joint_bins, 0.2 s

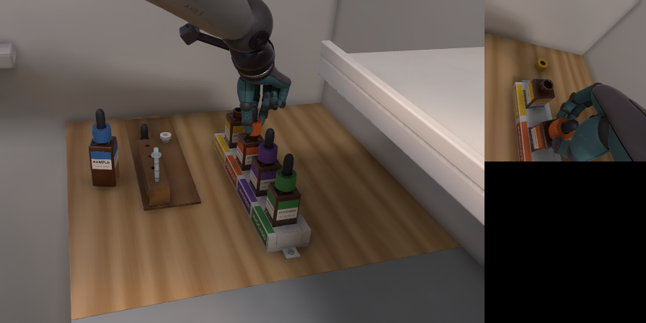R joints 68 65 50 79 -29 28 -38, 588 -294 122, -2 0 -100, 98 22 -2, 24, tips 14 27 124, 24 66 125, 6 67 125, -10 40 58, -21 40 53. Torso joints 790. Base. Camera -84 -709 534, 71 46 -53, 57 -82 7

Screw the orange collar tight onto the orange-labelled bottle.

83 100 66 144 144 93 199 25 128 128 128 128 128 128 128 128 128 128 128 128 128 128 128 128 128 128 128
